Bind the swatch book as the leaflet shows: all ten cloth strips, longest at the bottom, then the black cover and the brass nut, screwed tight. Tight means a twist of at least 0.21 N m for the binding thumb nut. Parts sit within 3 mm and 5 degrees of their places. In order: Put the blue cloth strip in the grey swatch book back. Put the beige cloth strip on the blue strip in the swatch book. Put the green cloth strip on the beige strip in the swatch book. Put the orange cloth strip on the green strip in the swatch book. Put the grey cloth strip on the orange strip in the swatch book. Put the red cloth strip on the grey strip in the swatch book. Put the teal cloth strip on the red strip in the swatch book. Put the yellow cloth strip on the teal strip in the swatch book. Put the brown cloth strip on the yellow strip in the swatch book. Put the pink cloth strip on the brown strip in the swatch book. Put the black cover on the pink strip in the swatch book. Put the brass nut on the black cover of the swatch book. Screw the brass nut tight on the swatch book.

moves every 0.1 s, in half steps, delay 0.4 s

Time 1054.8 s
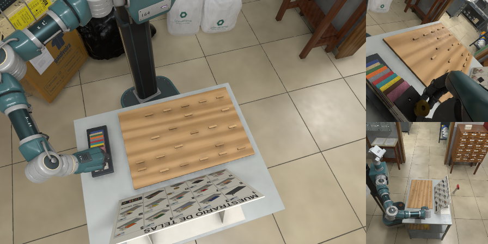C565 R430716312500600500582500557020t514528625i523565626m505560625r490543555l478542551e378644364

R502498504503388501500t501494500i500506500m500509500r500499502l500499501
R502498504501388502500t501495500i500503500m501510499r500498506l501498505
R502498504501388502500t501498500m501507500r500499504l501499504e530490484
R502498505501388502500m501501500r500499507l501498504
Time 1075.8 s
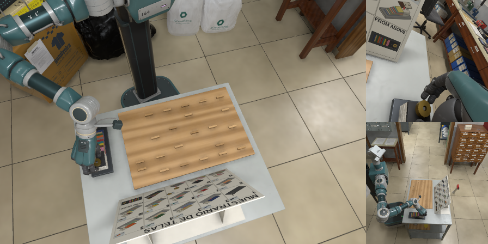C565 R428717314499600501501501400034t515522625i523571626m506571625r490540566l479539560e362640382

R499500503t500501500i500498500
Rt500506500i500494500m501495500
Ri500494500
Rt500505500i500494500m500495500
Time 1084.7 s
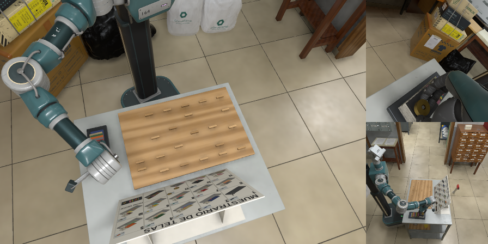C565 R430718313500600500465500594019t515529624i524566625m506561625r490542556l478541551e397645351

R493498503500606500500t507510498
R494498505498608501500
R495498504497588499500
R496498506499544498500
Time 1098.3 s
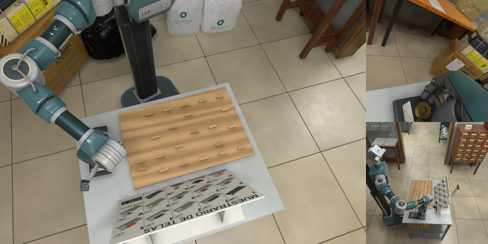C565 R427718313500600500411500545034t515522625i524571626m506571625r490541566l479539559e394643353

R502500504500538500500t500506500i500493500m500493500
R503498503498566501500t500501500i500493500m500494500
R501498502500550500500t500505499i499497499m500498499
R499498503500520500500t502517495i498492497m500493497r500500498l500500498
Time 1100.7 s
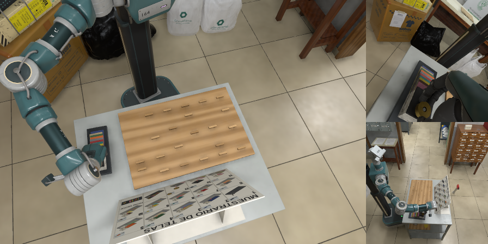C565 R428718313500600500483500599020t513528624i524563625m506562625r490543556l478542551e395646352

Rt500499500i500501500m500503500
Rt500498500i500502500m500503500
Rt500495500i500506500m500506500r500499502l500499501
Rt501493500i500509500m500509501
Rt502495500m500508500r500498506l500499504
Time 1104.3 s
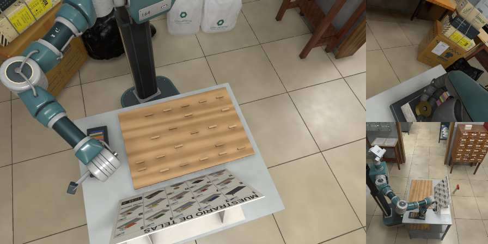C565 R428718312500600500446500584019t511530623i523564624m506564624r490540562l479539556e396645351

R499498503t515530488l500500498
R499496503500502500500
Rt517530488r499501499l500501499
R499498503498498501500t513523493i498490497m500490496
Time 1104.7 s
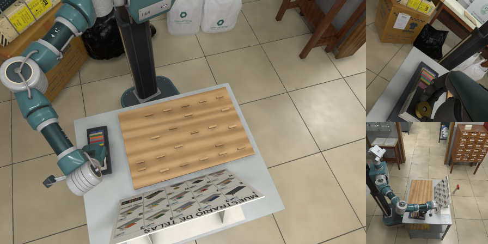C565 R428718312500600500481500598018t507531623i523563624m506563624r490540559l479540554e395645352

R499498503498482501500t504508498i499496499m500496499r501500500l501500500
R499498503500464500500t499500500i500500499m500501500r501499501l500499501
R499498503500450500500t499499500i500501500m500501500
R499498503500440500500t499499500i500502500m500502500
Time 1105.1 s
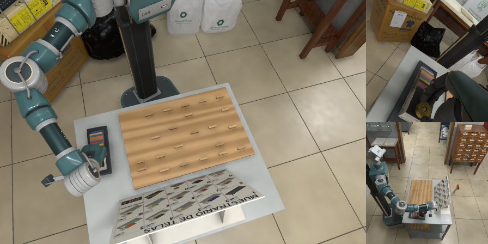C565 R428718312500600500481500598018t508530623i524563624m506563624r490542557l478541552e395645352

R500498504500436500500t499499499i500502500m500502499
R502498504501440502500t501494499i500506500m500505499r500500501l501500501
R502498504501464502500t505494500m500505500r499499502l500500503
R502498504500488500500t507496501i500503501m500504501r499501504
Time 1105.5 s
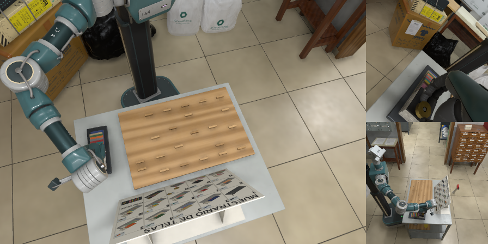C565 R427718313501600500454500589023t507528624i524565624m506565625r491541558l478540553e396645352

Rt505499501i500501501r499500504
Rt503501501l500500502
R501498502t502503500i500498500m500498500r500499505l501499504
Rt501508500i500493500m500492500r500500504
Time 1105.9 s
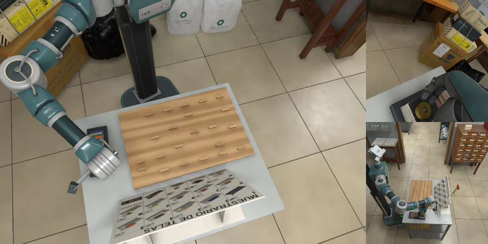C565 R427718313500600500426500567034t510522623i524570624m506570624r490540559l478540555e395644352

Rt501512500i500488500m500489500
Rt500511500m500493500
Rt500500499i500499500m500499500
Rt501512496i499495498m500494497r500500499l500500499
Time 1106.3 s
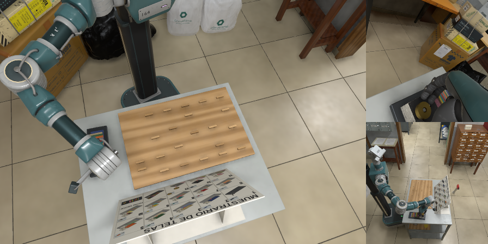C565 R427718313500600500426500567032t515523624i524570625m506569625r490540565l479539558e395644352

Rt503525491i498489495m499488494r500500497l500500497
Rt504534486i497484493m499484492l501500497
R502498504498506501500i497485494r500500497
R500498504498536501500i497484494r500500497l501501498
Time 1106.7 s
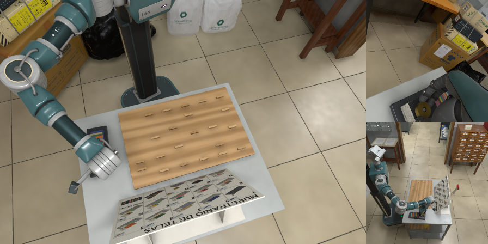C565 R427718313500600500426500567022t515527625i524563626m506564626r490540566l479539559e395644352

R500498504500570500500l501500498
R502498504500584500500r500500497l500500498
R502498504499582498500
R504496505499554498500t512532487i498486495m500482492r500501497l500500498
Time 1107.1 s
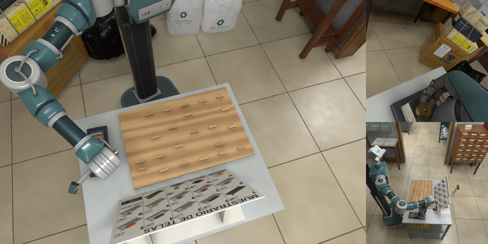C565 R427718313500600499430500571019t514529624i524562625m505563625r490540563l479539556e396644352

hold
Rt516532487r500501498l500501498
R503498503t517532487r500501498
Rt513525492i497491497m497485494r500501499
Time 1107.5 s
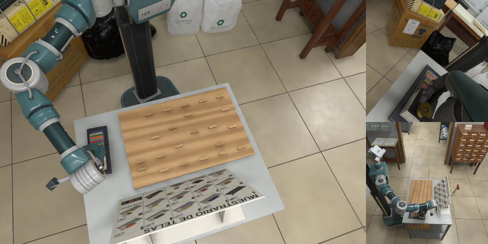C565 R427718312500600500481500598018t506530623i524560624m507564625r490540559l479539554e394646353

R503494503t504509498i499497499m499495498r500500501l500500501
R503488503t499500500i500501500m501500500l500499501
R503464503t500499500m501501500e495482502
R503438507496502500500t500498500i500501500m500501500
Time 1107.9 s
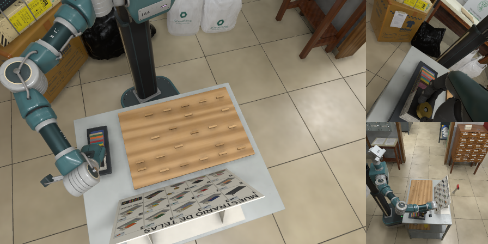C565 R427718312500600500482500598018t507529623i525560625m508564625r490542557l478540552e394646353

R502426519483502501500t501496500i500504500m500503500r500499501l501500501
R501426530470500502500t504492501i499511501m499509500r500500502l501499502
R500430539465500500500t506490501i499513501m499510500r500500502l501500505
R502436543467500500500t506493501i499510500m498507500r499501504l500500504
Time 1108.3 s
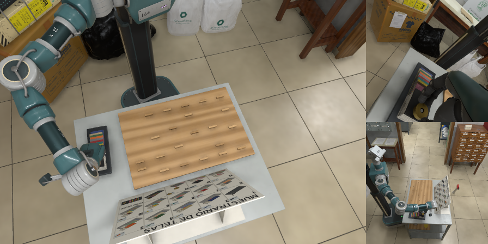C565 R428711313500600499483501598021t507528623i526561625m508566625r490541558l478540553e393643353

R502446539472500502500i499505500r500500504
R504460529479500503500t502499500r500501503l500500502
R502478514489500500500r500500502
Rr500500502l500500502
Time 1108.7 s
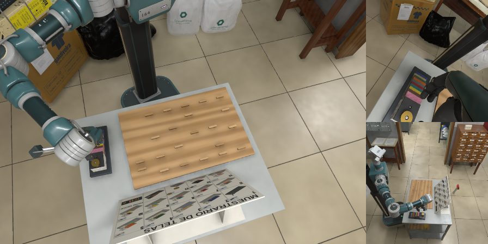C565 R428694320499596473483527595043t513518625i525575625m507576626r490541562l479539557e379638362

hold
R502500504r500499501
hold
hold
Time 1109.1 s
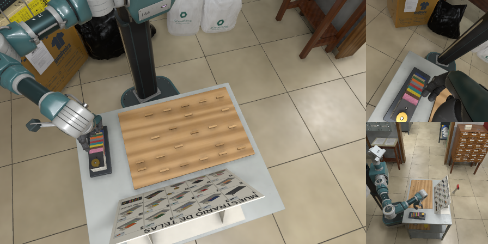C565 R428690322499594466483534593044t514518624i524576626m506577626r490541565l479539559e375637366

hold
hold
hold
hold
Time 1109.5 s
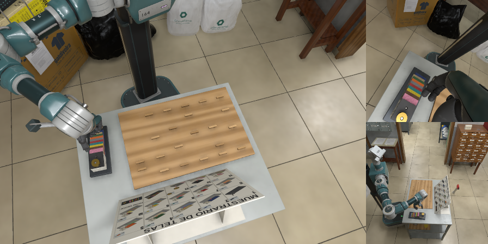C565 R428690323499594466483533593044t514518624i524576626m506577626r490540566l478539560e375637366

hold
hold
hold
hold
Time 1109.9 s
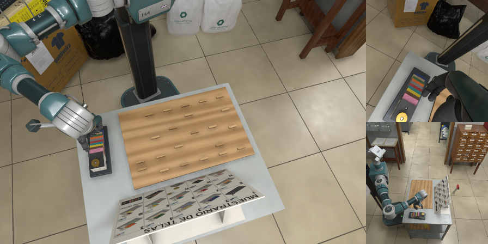C565 R428690323499594466483533593044t514518624i524576626m506577626r490540566l478539560e375637366

done
